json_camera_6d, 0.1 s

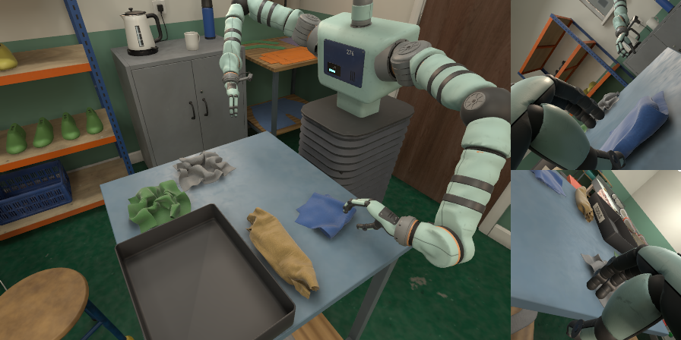R -79 -220 1094, 1 93 37, 2 37 -93, 36, tips 13 15 104, 18 64 105, 3 64 105. L 251 119 718, -46 33 82, 55 84 -3, 38, tips 12 -14 104, 17 -64 105, 3 -65 105. Base. Camera 576, -1 -80 -60
{"right": {"position": [-0.079, -0.220, 1.094], "rotation": [1.000, -0.018, 0.011, 0.017, 0.368, -0.930], "gripper": 0.036, "thumb": [0.013, 0.015, 0.104], "index": [0.018, 0.064, 0.105], "middle": [0.003, 0.064, 0.105]}, "left": {"position": [0.251, 0.119, 0.718], "rotation": [0.701, -0.435, 0.565, 0.545, 0.838, -0.030], "gripper": 0.038, "thumb": [0.012, -0.014, 0.104], "index": [0.017, -0.064, 0.105], "middle": [0.003, -0.065, 0.105]}, "base": [0.000, 0.000, 0.000]}

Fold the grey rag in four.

{"right": {"position": [-0.087, -0.213, 1.086], "rotation": [1.000, -0.008, -0.002, 0.001, 0.345, -0.939], "gripper": 0.038, "thumb": [0.013, 0.014, 0.104], "index": [0.018, 0.064, 0.105], "middle": [0.003, 0.064, 0.105]}, "left": {"position": [0.244, 0.099, 0.707], "rotation": [0.701, -0.435, 0.565, 0.565, 0.822, -0.069], "gripper": 0.039, "thumb": [0.013, -0.014, 0.104], "index": [0.017, -0.065, 0.105], "middle": [0.003, -0.065, 0.105]}, "base": [0.000, 0.000, 0.000]}
